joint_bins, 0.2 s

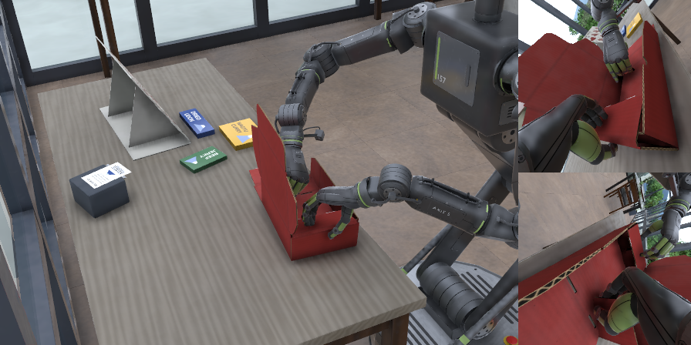R joints 58 41 -76 94 76 -41 -59, 524 -94 19, 49 1 -87, -9 100 -4, 0, tips 19 31 121, 21 45 124, 5 38 121, -12 47 122, -28 88 110. L joints 27 33 -28 107 54 -56 -34, 524 123 79, 43 -8 -90, -41 87 -27, 41, tips 15 -18 124, 20 -78 125, 3 -70 122, -13 -73 122, -27 -74 109. Torso joints 388. Base. Camera 1037 1166 975, -28 -80 -54, -93 37 -7

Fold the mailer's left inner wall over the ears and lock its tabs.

128 128 128 129 128 128 128 0 128 128 128 128 128 128 128 128 128 128 128 128 128 128 128 141 132 122 109 173 120 65 0 129 114 122 127 137 125 128 134 127 128 131 128 128 131 128 128 128 128 128
